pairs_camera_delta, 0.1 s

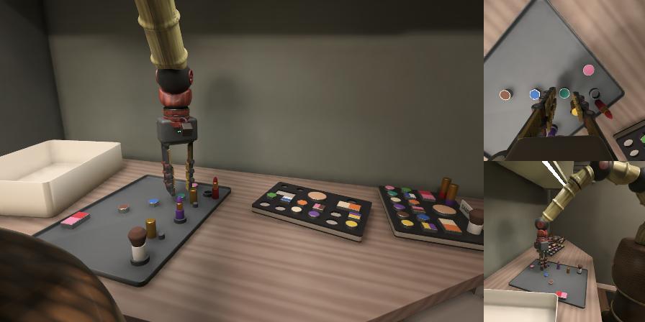R -166 62 767, -2 95 31, 86 -14 49, 37. Base. Camera 350, 2 -95 -31

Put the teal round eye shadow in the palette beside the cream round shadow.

position x=+0 y=+5 z=+1 | base forward=+0 left=+0 turn_left=+0.0
